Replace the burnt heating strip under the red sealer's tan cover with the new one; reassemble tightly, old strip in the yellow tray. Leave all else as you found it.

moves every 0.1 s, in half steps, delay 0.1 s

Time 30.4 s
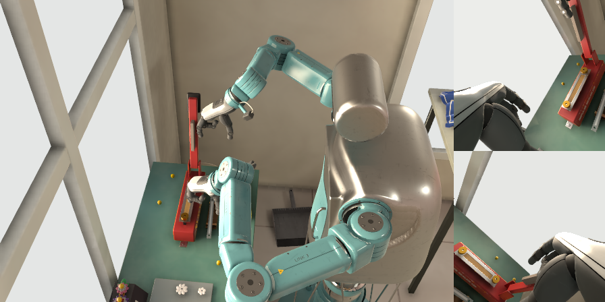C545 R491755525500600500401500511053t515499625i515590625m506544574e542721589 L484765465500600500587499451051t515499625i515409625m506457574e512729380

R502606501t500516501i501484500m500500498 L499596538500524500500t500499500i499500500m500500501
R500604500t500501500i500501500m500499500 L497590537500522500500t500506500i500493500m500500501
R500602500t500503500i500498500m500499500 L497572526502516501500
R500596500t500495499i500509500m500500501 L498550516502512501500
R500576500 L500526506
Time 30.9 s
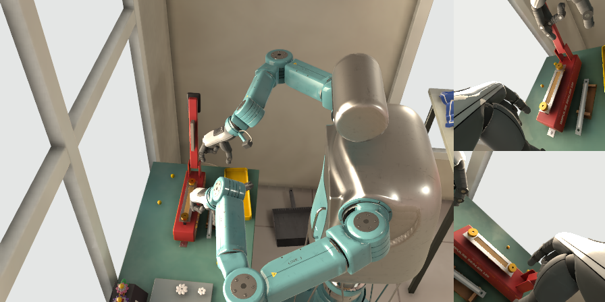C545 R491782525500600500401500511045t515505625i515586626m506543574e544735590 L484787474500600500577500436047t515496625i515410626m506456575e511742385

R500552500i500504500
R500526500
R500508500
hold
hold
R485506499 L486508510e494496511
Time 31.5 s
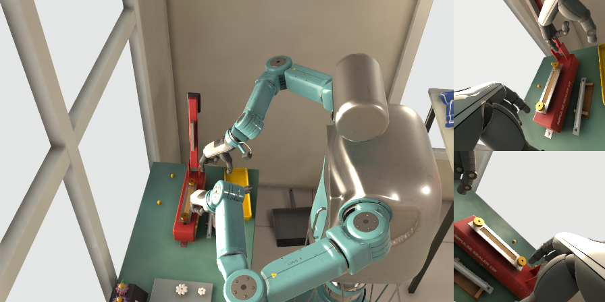C545 R491792525500600500401500511049t516503624i515590626m506544574e545741590 L484789474500600500576500435049t516497625i515410626m506456575e512744385

R470516500 L469518521500498500500
R451532499 L452532534500494500500
R439544499500498500500 L443546541500490500500
R444554497 L448562539500490500500
R458558498e485520477 L460568528499492502500
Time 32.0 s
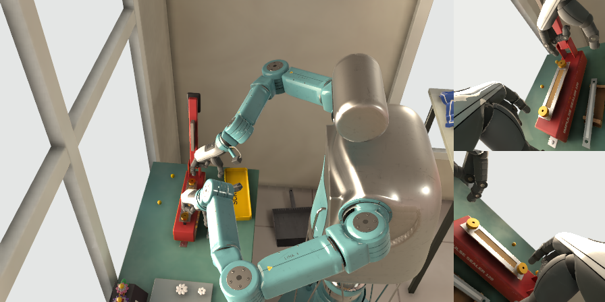C545 R482798525500600500401500510049t516503624i515590626m506544574e542744587 L475795480500600500578500438049t516497625i515410626m506456575e509746393

R477548498 L478560513499494502500
R492534499 L492542505
R500518500 L500522500
R500506500
hold
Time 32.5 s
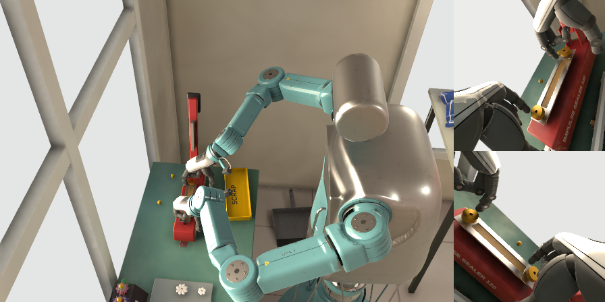C545 R476808524500600500400500510049t516503624i515590626m506544574e540748583 L469808484500600499581500441049t516497625i515410626m506456575e510753400

R500500500 L500500500
hold
R513500498 L509500493
R534500493 L525502477
R545500499 L540502478502500501500
R543500518 L546500496e506502483
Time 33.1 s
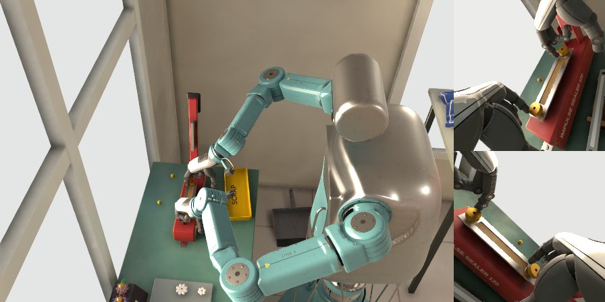C545 R478808524500600500400500510049t516503624i515591626m506544574e541749584 L471808483500600500581500441049t516497625i515410626m506456575e511753397

R524500534 L537500520i500501500
R499502549i497497500 L523500542
R474502544i497501499 L497500548i503497500
R455502518i496505499 L469500533
R456500486i498508499 L455500507i501492499
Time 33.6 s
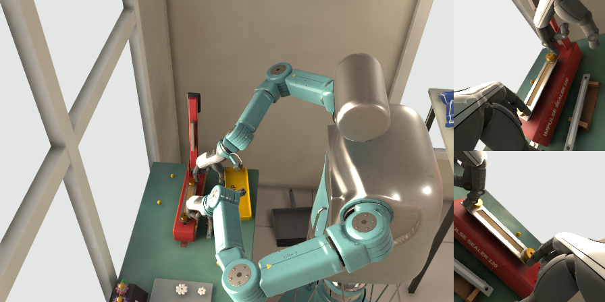C545 R483808530500600500400500509045t515503624i516583626m506544574e547748589 L479808486500600500581501442046t515497625i515415626m506456575e511754399

R473498463i499508499e466500471 L459500479
R500498458i501505499 L478498462i499496499
R525498466 L503498456i498500500
R539498486i502499500 L527498472
R540498512i501495501 L541500493i499504501
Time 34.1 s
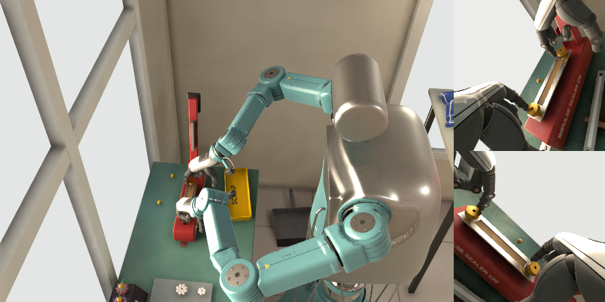C545 R479808524500600500400500510052t516503624i514597624m506544574e541749585 L472808482500600500581501441052t515497625i516404624m506456575e511754397

R523500536i500493501 L537500520i500505501e498500510
R499502551i498492501 L523500542i502505501
R475504546i497496501 L501500551i504503501
R455506524i497503500 L471504538i504496500
R454502492i497508500 L454504509i502493500
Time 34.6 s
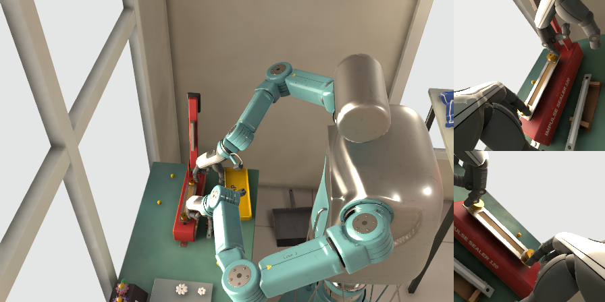C545 R484808530500600500400500509045t515503624i517582626m506544574e547748589 L479808486499600501581501442046t515497625i515417626m506456575e511754399

R471498462i498511499 L459502479i500494500
R497496454i500508499 L478500462i499495500
R524498464e488502487 L503498456i499499500
R538500488i502499501 L525498471i498502500
R538500514i502495501 L541500493i499505500
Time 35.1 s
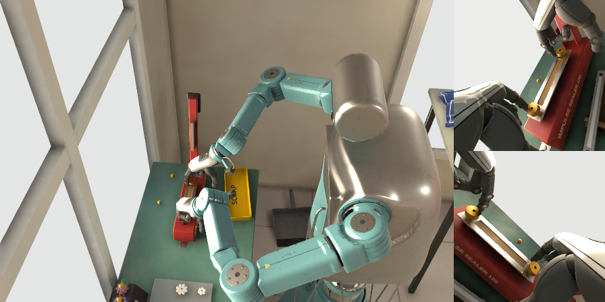C545 R479808524500600500400500510052t516503624i513597624m506544574e541749584 L472808482500600500581501441052t515497625i516404625m506456575e511753397

R523500536i501492501 L537500520i500506500
R499500549i498491501 L523500542i502506500
R475502546i495494500 L501500549
R456506529 L469502538i503497500e489490536
R455502494i497509499 L456500510i502493500
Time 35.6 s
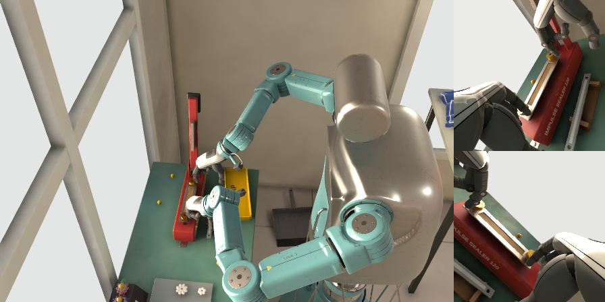C545 R483808529500600500400500508044t515503624i517581626m506544574e546747589 L479808486499600500581501442046t515497625i515416625m506456575e511755399

R471500464i499512499 L459500479i500493500
R497498454i501510500 L476500461i499495500
R524498462i502503500 L501500456
R536498488i502499501 L527498472i498502500
R538500514i502495501e518492521 L541498493i499505501
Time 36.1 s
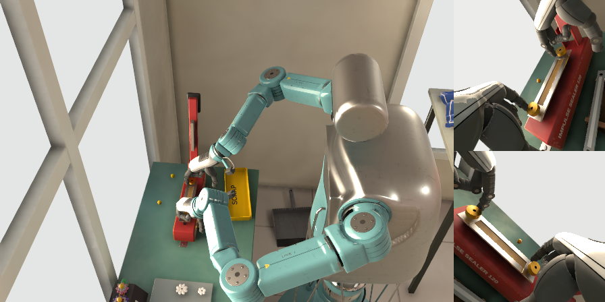C545 R479808524500600500400500510052t516503624i514597624m506544574e542749584 L472808482500600500581501441052t515497625i516404625m506456575e511753397

R523500536i500494501 L537500520
R499500549i498492501 L521500542i502505501
R475502546i495493500 L501500549
R454506532i494501499 L471502538i503497500
R455504496i496509499 L455502511i502493500e491486518
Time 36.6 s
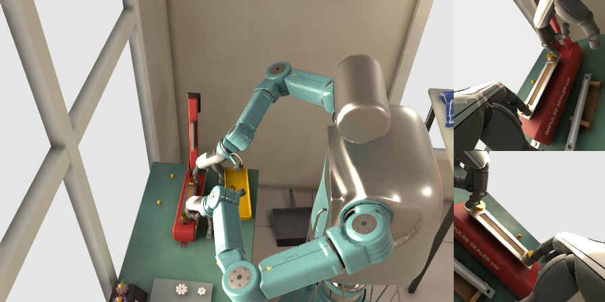C545 R484808529500600500400500508044t515503624i518581626m506544574e546747589 L479808486499600500581501442046t515497625i515417626m506456575e511755399

R468500465i498514499 L456502480i500493499
R496498454i500510499 L478500462i499495499
R523498466i501503500 L505498457
R538498490i501500500 L529498474i499501500
R539500516i501497501 L539500497i500503500
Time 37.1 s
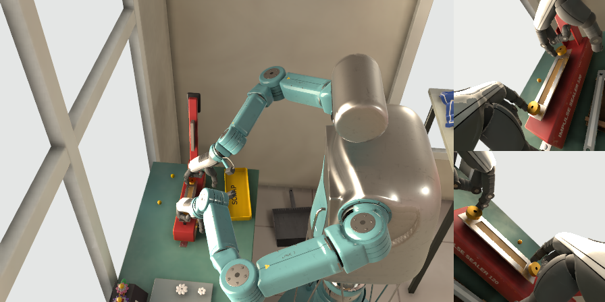C545 R479808524500600500400500510052t516503624i513596624m506544574e541749584 L472808482500600500581501442051t515497625i516406625m506456575e511753396

R521502537i500496501 L535500521
R497502550i498497500 L519500541i501502501
R472500543i497502499e507484511 L494502545
R453500517i498506499 L468502531
R457500495i499507499 L464500512
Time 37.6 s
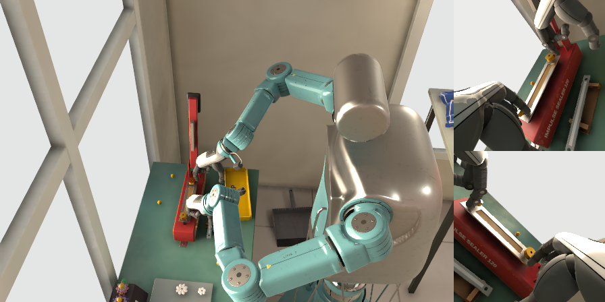C545 R483808530500600500400500510047t515503624i515586626m506544574e546747589 L478808487499600500581501441049t515497625i515411626m506456575e511755399

Ri500504500
Ri501501500 L497498501
R499498504i501499500 L501500503
Ri501498500
hold
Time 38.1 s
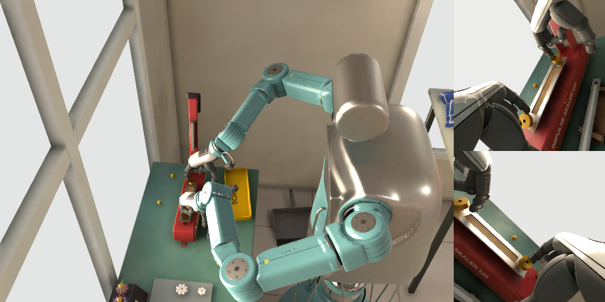C545 R478808530500600500400500510050t515503624i514593625m506544574e544747587 L474808488500600500581501441049t516497625i515410626m506456575e510754402

hold
hold
hold
hold
hold
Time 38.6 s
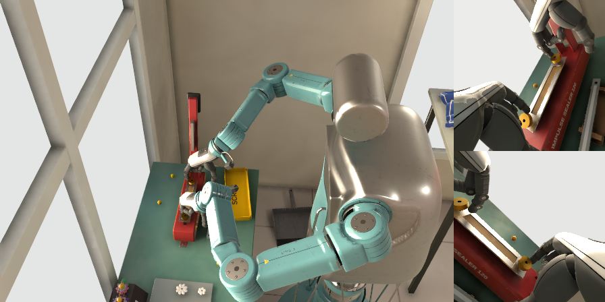C545 R477808530500600500400500510050t515503624i515591625m506544574e544747587 L474808488500600500581501441049t516497625i515410626m506456575e510754402

hold
hold
hold
hold
hold
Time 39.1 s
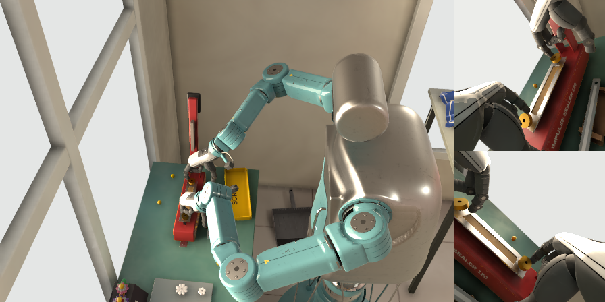C545 R477808530500600500400500510050t515503624i515591625m506544574e544747587 L474808488500600500581501441049t516497625i515410626m506456575e510754402

hold
hold
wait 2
Li500500499
hold
hold
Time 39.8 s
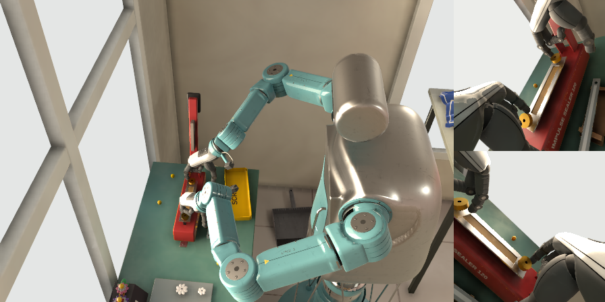C545 R477808530500600500400500510050t515503624i515591625m506544574e544747587 L474808488500600500581501441049t516497625i515410626m506456575e510754402

hold
hold
hold
hold
hold
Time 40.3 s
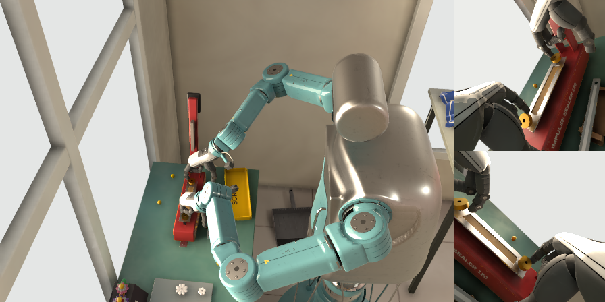C545 R477808530500600500400500510050t515503624i515591625m506544574e544747587 L474808488500600500581501441049t516497625i515409625m506456575e510754402

hold
hold
hold
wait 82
R499500480 L497500503
R497500463 L493500508
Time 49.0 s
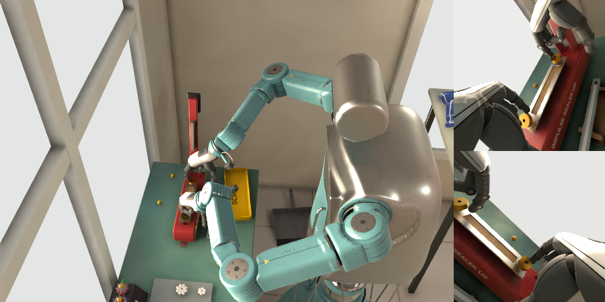C545 R477808530500600500400500510050t515503624i515591625m506544574e544747587 L474808488500600500581501441049t516497625i515409625m506456575e510754402

R491500467 L488500510
R485500484i501498501 L484498509
R476500502 L480498508
R473502509i500499500 L479498505
R480502508 L485500501
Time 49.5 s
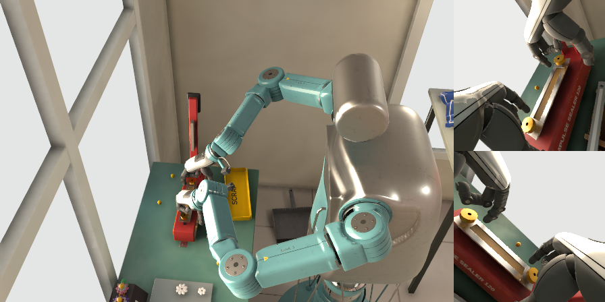C545 R474808525500600500400500510049t515503624i515591626m506544574e540748583 L471808490500600500581500441049t516497625i515409625m506456575e510754405

R492500504
hold
hold
hold
R499504504t500503497i500494492 L496506499t500498499i500506492
R497508508t500508490i501489483 L492512497t500494493i500512483
